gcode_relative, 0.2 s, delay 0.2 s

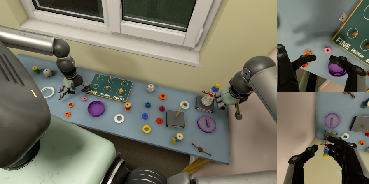R 578 -438 255, 35 -15 -93, -35 89 -28, 25, tips 0 -22 145, 23 20 147, 0 20 147, -23 20 147. L 436 283 67, 2 0 -100, 62 -78 1, 33, tips 0 26 129, 23 -101 131, 0 -24 131, -23 -101 131. Camera 50 -213 874, 54 20 -82, 40 -91 5

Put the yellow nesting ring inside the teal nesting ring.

T1 G91 G1 X0.0 Y0.0 Z0.0 A0.0 B0.0 C0.0 S25.6
T2 G91 G1 X1.9 Y-8.0 Z-0.5 A-0.2 B0.1 C-5.8 S32.2
